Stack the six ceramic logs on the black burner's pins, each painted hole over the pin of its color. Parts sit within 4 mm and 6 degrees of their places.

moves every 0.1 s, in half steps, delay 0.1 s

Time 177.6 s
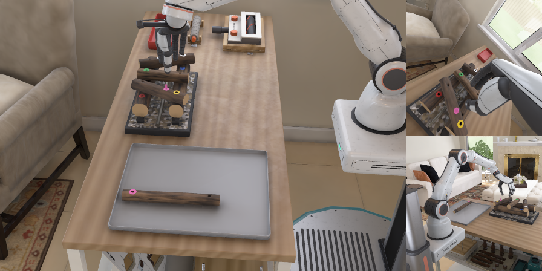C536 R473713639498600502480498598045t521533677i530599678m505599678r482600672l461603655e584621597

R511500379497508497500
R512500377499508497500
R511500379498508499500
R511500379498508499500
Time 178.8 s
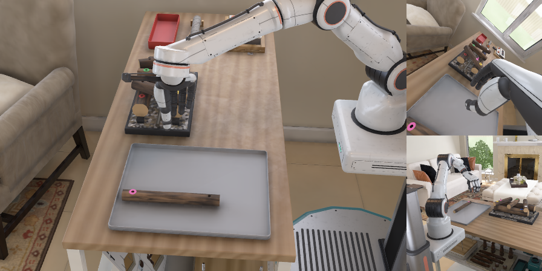C536 R479714560499600501499499600045t521533677i530599678m505599678r482600672l461603655e579630565

R511538390496508498500
R510560402498506499500
R510584418497506501500
R507596442497504501500
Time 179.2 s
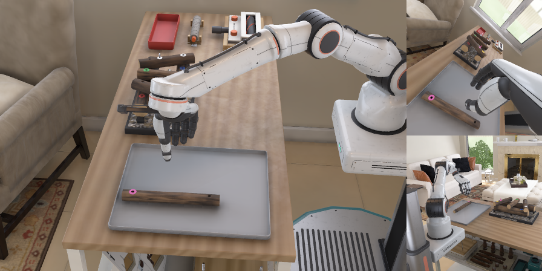C536 R480724537500600501505499600045t521533677i530599678m505599678r482600672l461603655e574643553

R504600465
R502586484
R502568494
R503546499497500501500
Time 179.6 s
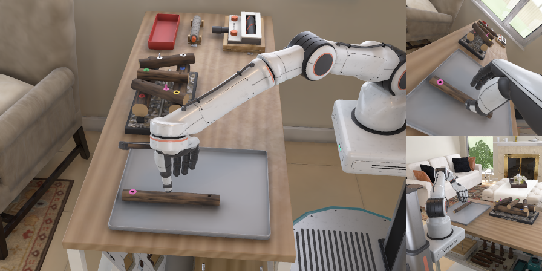C536 R481743529500600501506499600045t521533677i530599678m505599678r482600672l461603655e571655547

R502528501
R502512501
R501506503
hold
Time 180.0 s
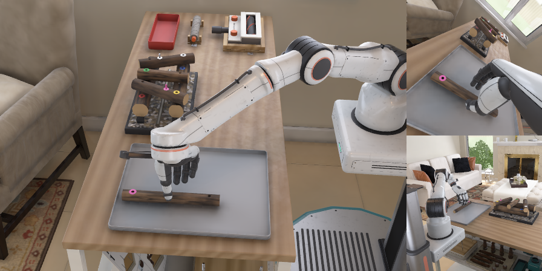C536 R481749529500600500506500600045t521533677i530599678m505599678r482600672l461603655e570658546

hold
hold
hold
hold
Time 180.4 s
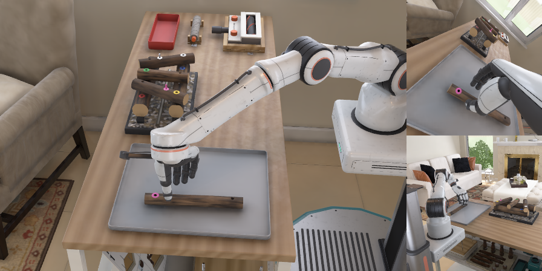C536 R481750529500600500506500600045t521533677i530599678m505599678r482600672l461603655e570658546

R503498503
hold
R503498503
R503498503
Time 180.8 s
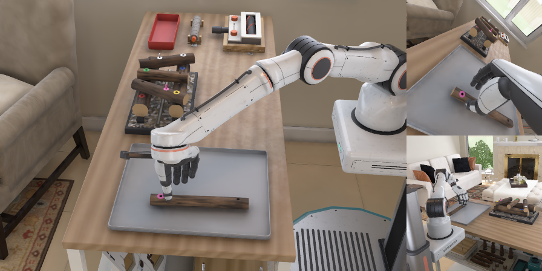C536 R481750529500600500506500600045t521533677i530599678m505599678r482600672l461603655e570658546

hold
Rt500501500i500499500m500499500l500499500
R508496501t501504500i500498500r500498500l500497500
R518496499t501512498i500494499m500497499
R532496496t500505499i500497499m500498499
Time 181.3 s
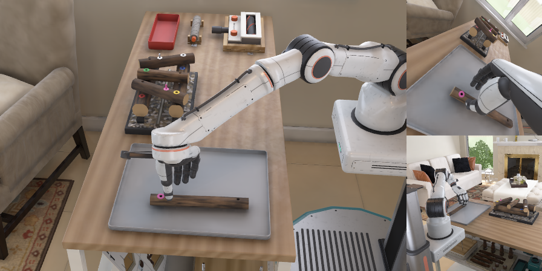C536 R482750529500600500506500600041t521536677i530598678m505599678r482599672l461601655e570657546

R545496495t500498500i500500501m500499500
R558498491i500502501
R565496490500498500500
R560496492501498498500
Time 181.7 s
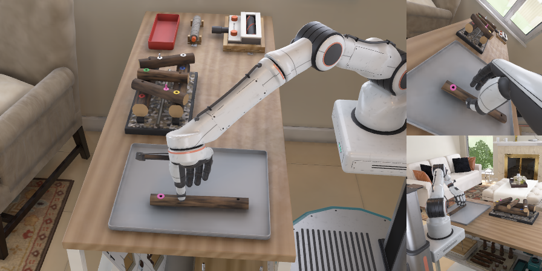C536 R492750527499600500506501600039t522537676i530596678m505597678r482598672l461600655e575648546

R545496495
R529498497
R518498499
R511498500
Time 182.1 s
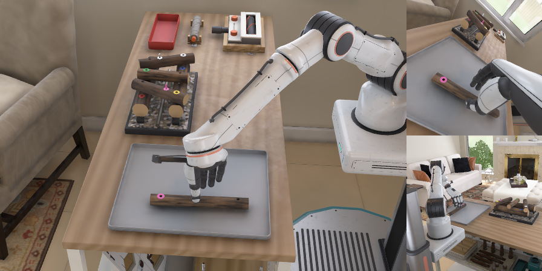C536 R500750526500600500505500600039t522536676i530596678m505597678r482598672l461600655e580641546

R506498500
hold
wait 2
R503500503
R503504503
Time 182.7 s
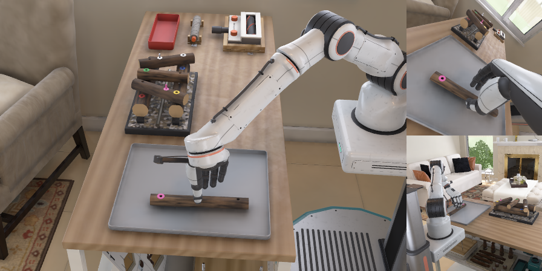C536 R501749526500600500505500600039t522536676i530596678m505597678r482598672l461600655e581641546

R501508503
R501510503500498500500
R501508503
R504506502
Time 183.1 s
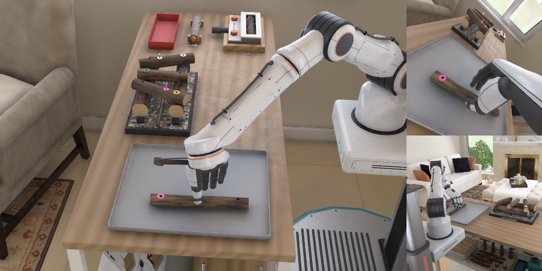C536 R501751526500600500505500600039t522536676i530596678m505597678r482598672l461600655e580641545

R504506502
R501508503
R501508503
R501508503
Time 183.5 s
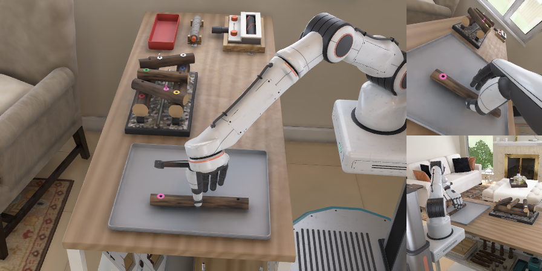C536 R501753526500600500504500600039t522536676i530596678m505597678r482598672l461600655e580642545

R502508501
R502508501
R502508501
R503508503
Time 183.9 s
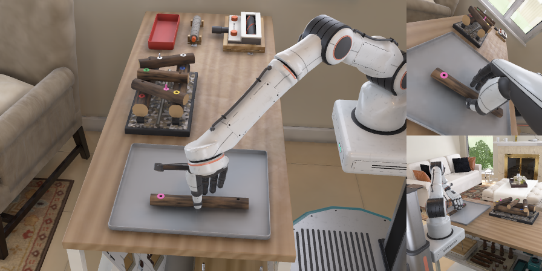C536 R501756526500600500504500600039t522536676i530596678m505597678r482598672l461600655e579643545

R503506503
R501506503
R502506501
R502504501
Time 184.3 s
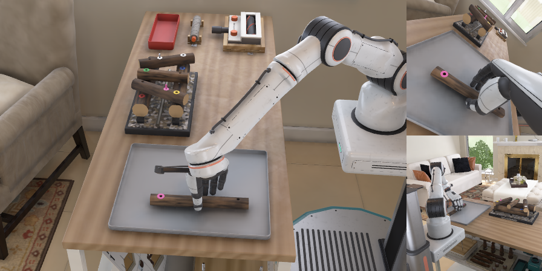C536 R501758526500600500504500600039t522536676i530596678m505597678r482598672l461600655e579644544

hold
hold
Ri500498500l500499500
Rt500505500i500493500m500494500r500494500l500494500
Rt500511500i500492500m500489500r500489500l500489500
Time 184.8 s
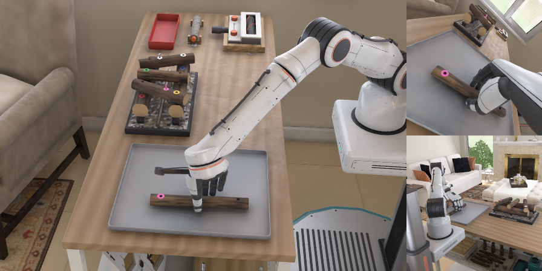C536 R501759526500600500504500600039t522537676i530595678m505597678r482598672l461600655e579644544

Ri500494500m500489500r500489500l500495500
Rt500500499i500497499m501500500r500495500l501494500
Rt501515495i500491497m501498498r501498499
Rt502530490i499484495m500495497r501497499
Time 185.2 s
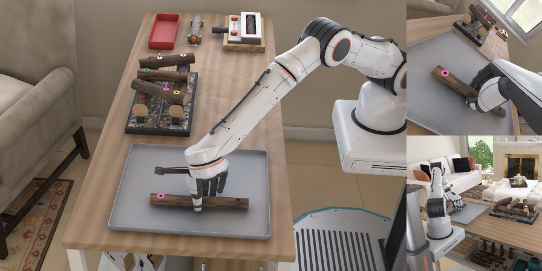C536 R501758526500600500504500600031t522538677i530590678m506591678r482589673l461590655e579644544

Rt503539486i499480493m500491496r501496499l500499500
hold
Ri499478492m501490496l500499500
hold
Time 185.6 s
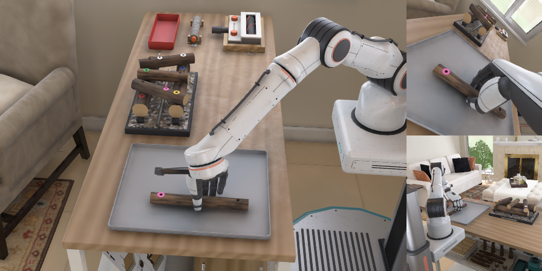C536 R501759526500600500504500600028t523542676i530590678m506590678r482589673l461588655e579645544

hold
R501480503
R501460503
R500436504
R501418507500496500500
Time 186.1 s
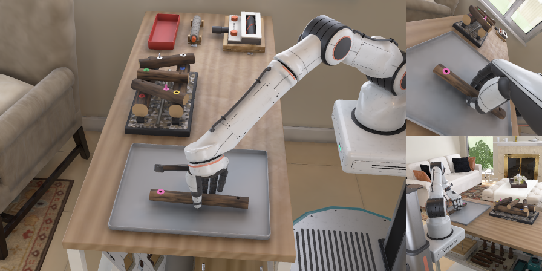C536 R501755526500600500504500600027t523542676i529590678m506590678r482589673l461587655e580643545

R498398516500492500500
R495386528500490500500
R489390547500482500500
R484398565500474500500
